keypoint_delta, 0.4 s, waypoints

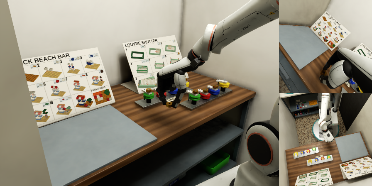R 115 386 768, -1 100 0, -82 -1 57, 10, tips 22 44 176, 22 88 178, 9 64 89, -14 61 80, -31 59 72. Base. Camera 1330, 0 41 91, 100 1 0

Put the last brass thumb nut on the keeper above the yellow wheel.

R558500559491500504517500500t499510498i502488497m500499501r500500500l501500500 B500500500
